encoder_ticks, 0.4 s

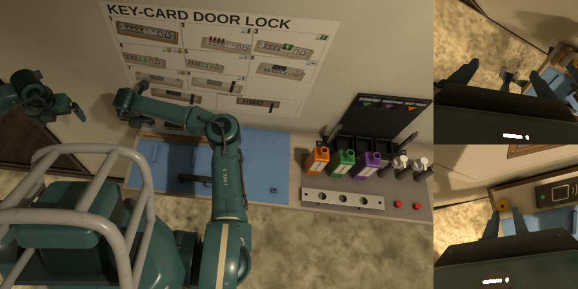R joints 91 -4 -98 72 -101 80 -102, 500 98 73, 25 -1 -97, 0 -100 1, 29. L joints 109 68 -101 112 -86 90 -122, 427 324 161, 9 2 -100, 25 -97 0, 110. Torso joints 367. Base. Camera -27 -214 1034, 44 5 -90, 12 -99 0
3082,1997,936,2867,898,2959,891,29,3288,2826,894,3321,1075,3075,657,110,367,0,0,2048

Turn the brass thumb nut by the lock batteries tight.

3074,1954,941,2737,912,2948,804,29,3288,2827,895,3323,1075,3075,657,110,367,0,0,2048
